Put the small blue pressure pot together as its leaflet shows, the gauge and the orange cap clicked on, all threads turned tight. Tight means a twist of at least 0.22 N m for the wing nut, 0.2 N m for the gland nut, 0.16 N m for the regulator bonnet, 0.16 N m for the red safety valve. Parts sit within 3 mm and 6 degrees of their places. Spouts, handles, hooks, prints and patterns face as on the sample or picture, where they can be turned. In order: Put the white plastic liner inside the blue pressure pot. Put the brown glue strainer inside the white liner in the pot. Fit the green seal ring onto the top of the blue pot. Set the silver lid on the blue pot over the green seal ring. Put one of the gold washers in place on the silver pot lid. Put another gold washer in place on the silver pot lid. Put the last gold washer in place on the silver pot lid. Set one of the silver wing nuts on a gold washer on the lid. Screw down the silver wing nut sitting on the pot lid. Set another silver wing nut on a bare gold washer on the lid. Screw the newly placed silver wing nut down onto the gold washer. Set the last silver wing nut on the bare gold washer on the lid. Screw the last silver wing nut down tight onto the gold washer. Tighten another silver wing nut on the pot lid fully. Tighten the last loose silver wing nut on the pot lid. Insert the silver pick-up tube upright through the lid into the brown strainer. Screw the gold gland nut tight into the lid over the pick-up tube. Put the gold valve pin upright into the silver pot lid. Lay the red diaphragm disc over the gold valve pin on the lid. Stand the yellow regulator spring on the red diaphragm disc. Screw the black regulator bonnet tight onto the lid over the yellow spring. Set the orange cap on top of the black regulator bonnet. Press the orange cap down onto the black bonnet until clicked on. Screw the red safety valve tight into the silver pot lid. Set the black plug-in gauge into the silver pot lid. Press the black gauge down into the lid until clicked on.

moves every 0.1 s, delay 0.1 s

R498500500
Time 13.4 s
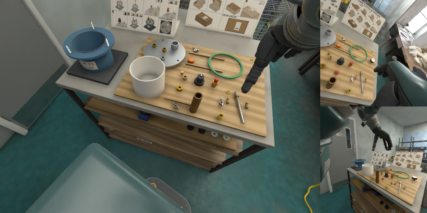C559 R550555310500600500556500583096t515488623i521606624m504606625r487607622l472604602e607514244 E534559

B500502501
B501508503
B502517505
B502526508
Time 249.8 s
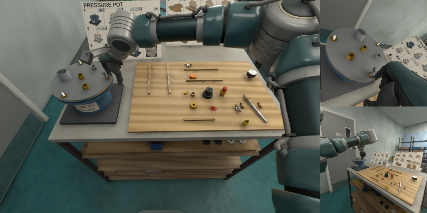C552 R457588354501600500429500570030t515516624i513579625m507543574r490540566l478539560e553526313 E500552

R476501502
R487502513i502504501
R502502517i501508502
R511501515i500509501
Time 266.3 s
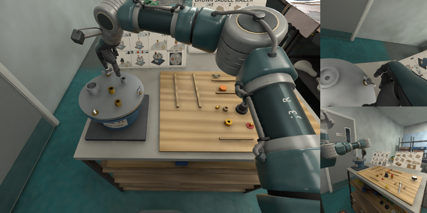C552 R453587365511599489428515568055t515500625i515596625m506543574r490541564l479539558e541533317 E500552

R502498497499500498500r500499501
R502498497498500498500r500499501
R501499497498500498500
R501499497
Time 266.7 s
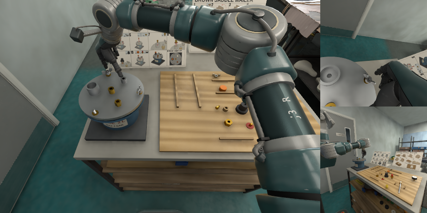C552 R454586364513598487429519568062t515494624i515600626m506544574r490540566l479539560e540533317 E500552

R501498497499500498500
R502498497498500498500
R501499497e496497500
R500500498499500499500
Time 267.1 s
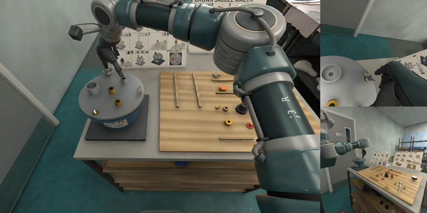C552 R455586363516598485429522567062t515494624i515600626m506544574r490540566l479539560e540532317 E500552

R500499498
hold
hold
R509498492499500499500
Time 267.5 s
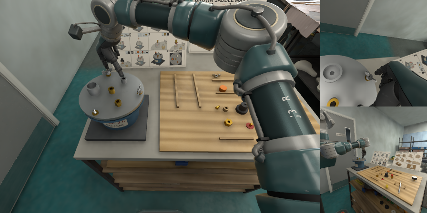C552 R455586363517597484430523567062t515494624i515600626m506544574r490540566l479539560e539531316 E500552

R518496484498500498500
R515496480
R505498480499500499500
R494499481i501495501
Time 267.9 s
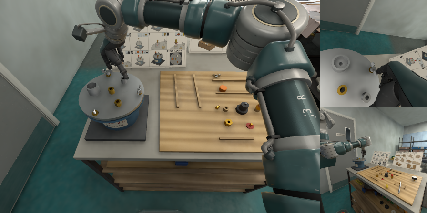C552 R461584357518597483430525567064t515494624i513603624m506544574r490540566l479539560e545530316 E500552

R485500484499499499500
R479500492499499499500i505496501
R478500502499499499500
R484501511
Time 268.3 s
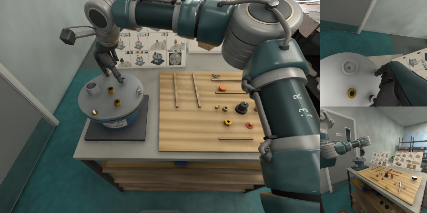C552 R455584353520596482431527567059t515494625i514595626m506544574r490540566l479539560e542529316 E500552

R493501517i502505499e484505501
R504501518i501506499e495502500
R512500514500500500500i500507499e503502501
R518500504i499506499
